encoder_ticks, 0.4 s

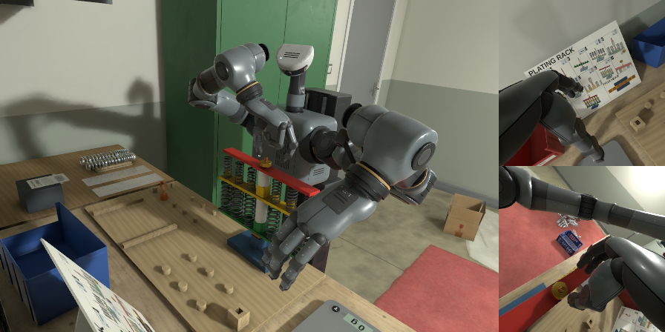R joints 113 13 -52 69 124 -81 -31, 383 262 1223, -1 0 -100, -50 87 0, 46, tips 17 15 124, 26 78 124, 6 79 125, -13 40 67. L joints 36 88 -2 78 98 -85 6, 560 533 1174, 0 -26 -97, -100 1 0, 96, tips 17 13 122, 29 -106 123, 6 -107 125, -18 -107 121. Torso joints 618. Camera 898 809 1486, -59 -72 -38, -79 61 6
3330,2195,1454,2835,3458,1123,1701,46,17,15,124,26,78,124,6,79,125,-13,40,67,2458,3052,2030,2937,3162,1082,2114,96,17,13,122,29,-106,123,6,-107,125,-18,-107,121,618

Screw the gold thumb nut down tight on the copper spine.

3332,2192,1454,2830,3458,1122,1701,47,17,15,124,26,78,124,6,78,125,-13,40,66,2457,3052,2031,2938,3162,1083,2115,96,17,13,122,29,-106,123,6,-107,125,-18,-107,121,618
